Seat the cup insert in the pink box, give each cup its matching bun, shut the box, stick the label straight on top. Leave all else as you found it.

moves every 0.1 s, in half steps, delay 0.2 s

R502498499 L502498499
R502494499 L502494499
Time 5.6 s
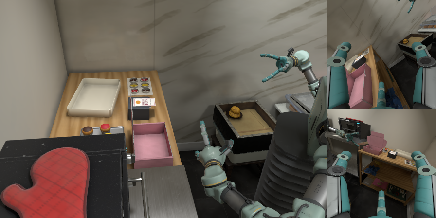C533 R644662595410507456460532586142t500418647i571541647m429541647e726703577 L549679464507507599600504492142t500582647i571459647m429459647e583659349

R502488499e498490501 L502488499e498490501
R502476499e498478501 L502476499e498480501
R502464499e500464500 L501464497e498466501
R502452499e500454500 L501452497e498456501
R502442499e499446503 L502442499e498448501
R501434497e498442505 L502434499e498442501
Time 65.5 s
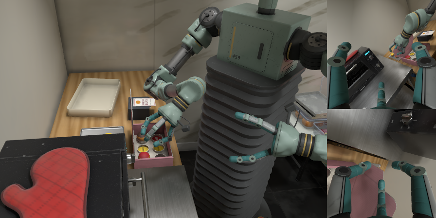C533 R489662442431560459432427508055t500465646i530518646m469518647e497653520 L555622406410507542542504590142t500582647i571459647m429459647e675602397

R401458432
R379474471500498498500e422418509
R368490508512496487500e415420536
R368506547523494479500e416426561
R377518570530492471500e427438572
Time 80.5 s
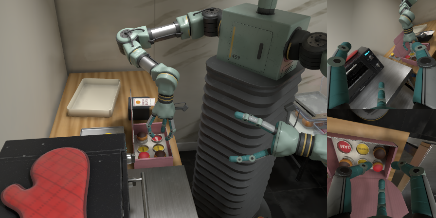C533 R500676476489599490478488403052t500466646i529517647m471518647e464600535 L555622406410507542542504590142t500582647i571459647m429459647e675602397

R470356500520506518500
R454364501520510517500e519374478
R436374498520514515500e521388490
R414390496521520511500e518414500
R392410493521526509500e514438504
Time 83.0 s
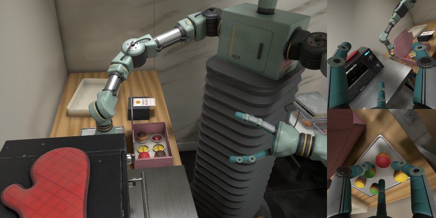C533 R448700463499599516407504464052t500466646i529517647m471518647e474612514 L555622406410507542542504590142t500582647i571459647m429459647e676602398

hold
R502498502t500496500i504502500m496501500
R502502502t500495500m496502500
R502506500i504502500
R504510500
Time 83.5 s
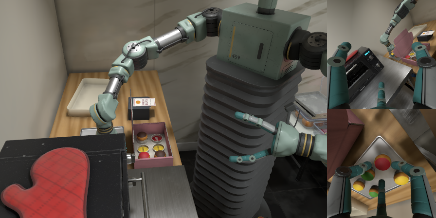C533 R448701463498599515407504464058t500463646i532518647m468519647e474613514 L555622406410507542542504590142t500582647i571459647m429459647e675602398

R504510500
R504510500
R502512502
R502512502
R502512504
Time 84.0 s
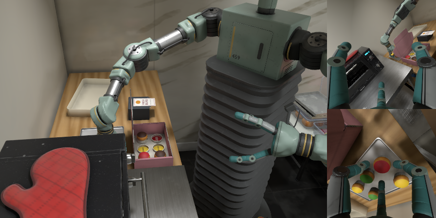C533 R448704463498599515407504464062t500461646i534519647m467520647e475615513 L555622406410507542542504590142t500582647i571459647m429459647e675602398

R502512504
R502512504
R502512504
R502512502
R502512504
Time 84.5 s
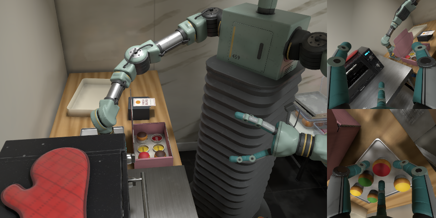C533 R448707463498599515407504464062t500461646i534519647m467520647e476617512 L555622406410507542542504590142t500582647i571459647m429459647e675602398

R502512504
R502512504
hold
hold
R502498504
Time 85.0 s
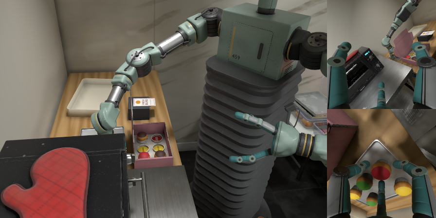C533 R448710463498599515407504464062t500461646i534519647m467520647e478619510 L555622406410507542542504590142t500582647i571459647m429459647e675602398

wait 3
Rt500502500i498499500m503498500
Rt500505500i495497500m505497500
hold
Rt500505500i495497500m505497500
Rt500504501i495497500m505497500
Rt500504501i495497500m505497500
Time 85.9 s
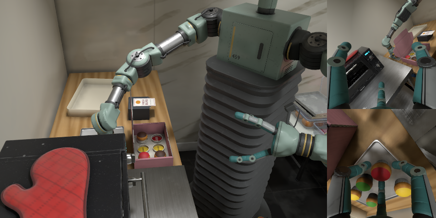C533 R448710463498599515407504464052t500466646i530517647m471517647e478620510 L555622406410507542542504590142t500582647i571459647m429459647e675602398

Rt500502500i495497500m501499500
Rt500503498i496498498m505497498
Rt500504498i496497498
Ri496498498m506497498
Rm505497498
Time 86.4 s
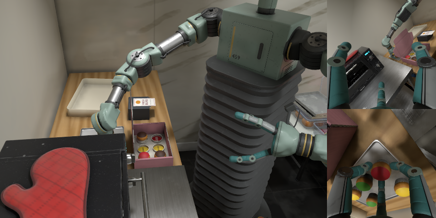C533 R448710463498599515407504464046t500468646i527515647m473515647e478620510 L555622406410507542542504590142t500582647i571459647m429459647e675602398

hold
hold
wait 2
R500478502
R500454504
R499432508
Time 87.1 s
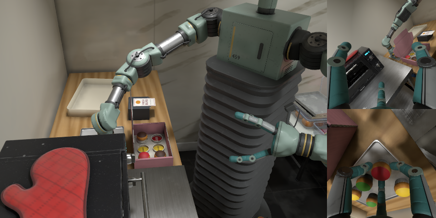C533 R448710463498599515407504464046t500468646i526515647m474515647e478619511 L555622406410507542542504590142t500582647i571459647m429459647e675602398

R498424514
R497410524498498498500
R494392534498498496500e462428550
R493374543499498494500e461416560
R497366546e466410562
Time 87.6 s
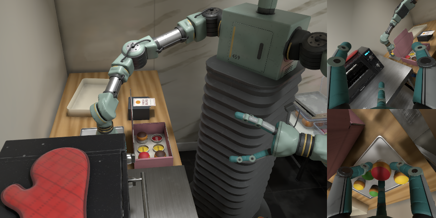C533 R448696465498599515407504464045t500468646i526515646m474515647e470608519 L555622406410507542542504590142t500582647i571459647m429459647e675602398

R503362547499500494500
R507360545499500494500
R513360544499498494500
R519360541
R532362538498498496500
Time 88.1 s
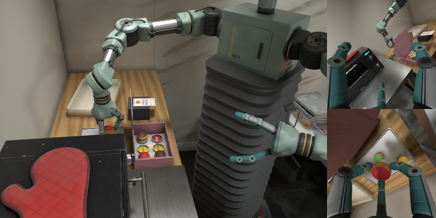C533 R448669473502599513407507463045t500469646i526515646m474515647e464589533 L555622406410507542542504590142t500582647i571459647m429459647e675602398

R544366535
R561372531500498496500
R575382527500496496500
R593404527500492496500
R605430529500488498500
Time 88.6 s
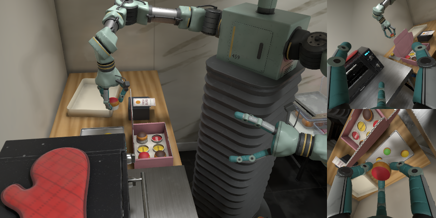C533 R456641480504599512408508461045t500469646i526515646m474515646e464572543 L555622406410507542543504590142t500582647i571459647m429459647e675602397

R611476535502482500500
R608518541502476502500
R595562548502472502500
R580592552502470502500
R564612554502470502500
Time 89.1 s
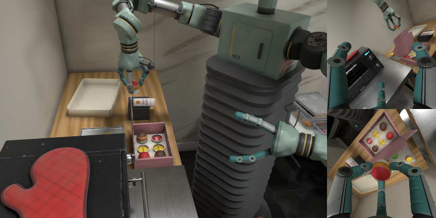C533 R477633487502599513413508451045t500469646i526515646m474515646e465566549 L555622406410507542543504590142t500582647i571459647m429459647e675602397

R554620555500470502500
R544624554500470504500
R538626553500470504500
R534628552500470504500
R532630552500468502500e500608514
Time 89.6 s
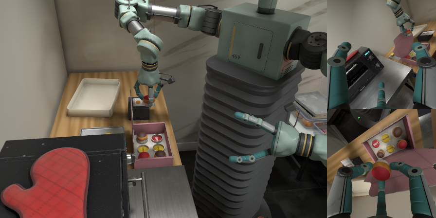C533 R489657497496599514426506433045t500469646i526515646m474515646e462582551 L555622406410507542543504590142t500582647i571459647m429459647e675602397

R528628552500468504500
R524624551498466504500
R519602543498470504500
R514574532498474502500
R508542519500482502500
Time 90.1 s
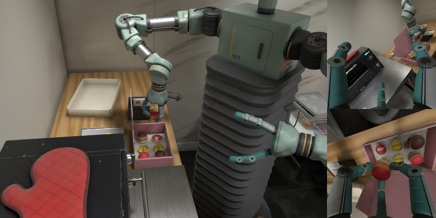C533 R495684507490599512443505418045t500469646i526515646m474515646e463603555 L555622406410507542542504590142t500582647i571459647m429459647e675602397

R503518508500490500500
hold
hold
Rm503497499
hold
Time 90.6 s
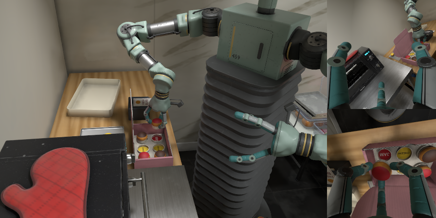C533 R496692510489599511451504413045t500469646i526515646m474515646e464607556 L555622406410507542542504590142t500582647i571459647m429459647e675602397

R502506502
R504524502
R506544501
R506560501
R504564498
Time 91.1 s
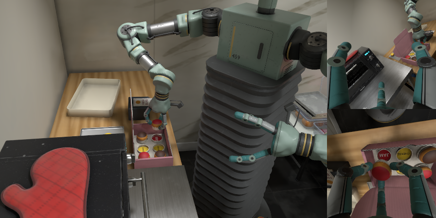C533 R496695510489599511451504413045t500469646i526515646m474515646e464609555 L555622406410507542542504590142t500582647i571459647m429459647e675602397

R502562500
R502554502
R502544502
R502530502
R500516502
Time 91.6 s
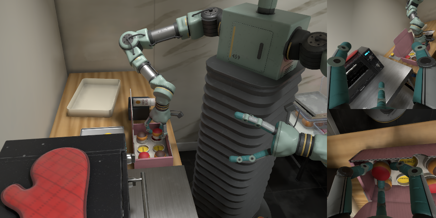C533 R497708510489599511451505413045t500469646i526515646m474514646e466617554 L555622406410507542542504590142t500582647i571459647m429459647e675602397

hold
Ri497498499m504499499
hold
hold
hold
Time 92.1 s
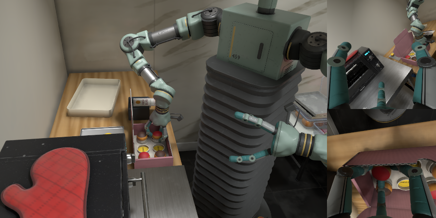C533 R497710510489599511451504413045t500469646i526515646m474515646e467619554 L555622406410507542542504590142t500582647i571459647m429459647e675602397

hold
hold
hold
hold
hold
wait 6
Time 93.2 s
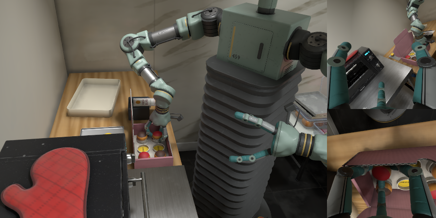C533 R497710510489599511451504413045t500469646i526515646m474515646e467619554 L555622406410507542542504590142t500582647i571459647m429459647e675602397

hold
Rm503497499
hold
hold
Rt500501500i498499500m502499500
Rt500499500i501500500m500501500
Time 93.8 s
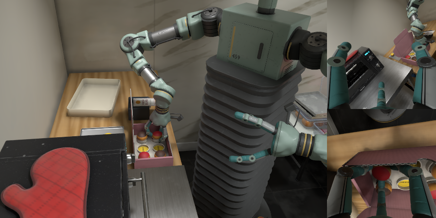C533 R497710510489599511451504413044t500469646i526515646m474515646e467619554 L555622406410507542542504590142t500582647i571459647m429459647e675602397

Rt500498500i502501500m499501500
Rt500497500i503502500m498502500
Ri502501500
hold
R502484502
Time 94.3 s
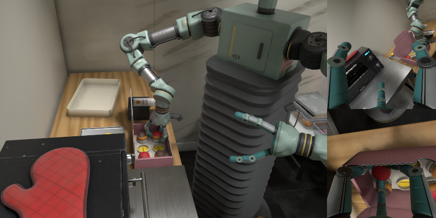C533 R497710510489599511451504413049t500467646i528516646m473516647e467619554 L555622406410507542542504590142t500582647i571459647m429459647e675602397

R502464502
R500436502i501501500m499500500
R502414502m498500500
R498394500
R497380496502500498500
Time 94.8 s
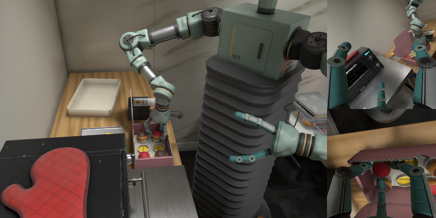C533 R497704510489599511451504413051t500466646i529516647m472517647e465614555 L555622406410507542542504590142t500582647i571459647m429459647e675602397

R491370491503500494500
R486364484505498493500
R482362482505498491500
R478362479505500491500
R474364479505500491500
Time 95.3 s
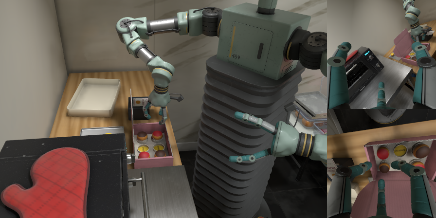C533 R495678508492599512452507413053t500466646i530517647m470517647e462595556 L555622406410507542542504590142t500582647i571459647m429459647e675602397

R469366476503502490500
R461368475503502490500
R455372474501504492500
R441382471499506492500
R425396467497508494500
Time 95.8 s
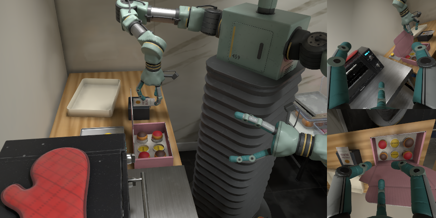C533 R489651503498599515452512413053t500466646i530517647m470517647e463576558 L555622406410507542542504590142t500582647i571459647m429459647e675602397

R408424465495510495500
R394460461490514499500
R388502458488516503500
R388536456485518506500
R397564455485518508500
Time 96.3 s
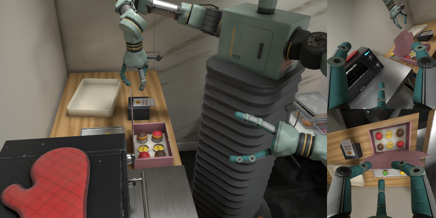C533 R471634495503599511446511416053t500466646i530517647m470517647e464570559 L555622406410507542542504590142t500582647i571459647m429459647e675602397

R407582455485520510500
R417594452484518512500
R425602451484518514500
R431608450484518514500
R438612448484518514500
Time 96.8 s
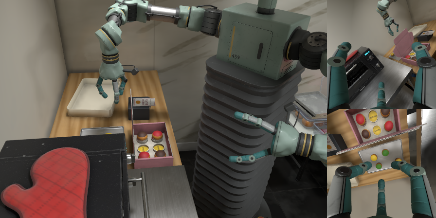C533 R450648484499600501435500424053t500466646i530517647m470517647e462583553 L555622406410507542542504590142t500582647i571459647m429459647e675602397

R442614449484516514500
R446614447486516514500
R450616448486514512500
R452618448486516512500
R456618450488514513500
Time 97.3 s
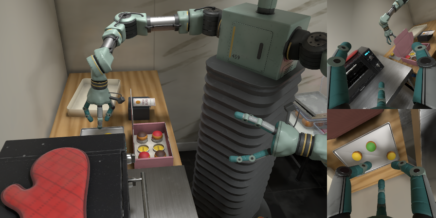C533 R437672473489599492427487433053t500466646i530517647m470517647e463598543 L555622406410507542542504590142t500582647i571459647m429459647e675602397

R461616453488514513500
R470604462491510511500
R481586474493508509500
R490558485
hold
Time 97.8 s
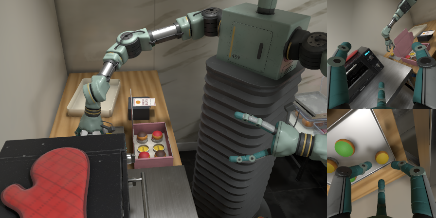C533 R427695463481597486422477441053t500466646i530517647m470517647e468613530 L555622406410507542542504590142t500582647i571459647m429459647e675602397

R500510500498500502500
hold
hold
hold
hold
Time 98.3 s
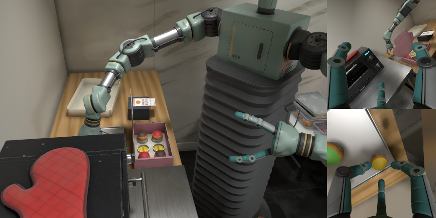C533 R426701461479597485422474443053t500466646i530517647m470517647e469616528 L555622406410507542542504590142t500582647i571459647m429459647e675602398

Rt500499500i501501500
R502500502t500495500i504503500m496502500
R502504502
R502510502i503502500
R502512502
R502512502
R502512502
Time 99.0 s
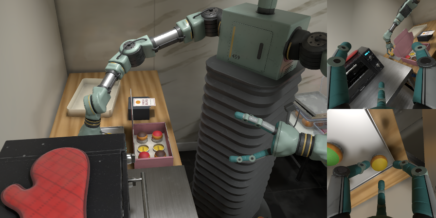C533 R426702461479597485422474443062t500461646i533520647m467519647e470617528 L555622406410507542542504590142t500582647i571459647m429459647e675602397

R502512502
R502512502
R502512504
R502512504
R502512504
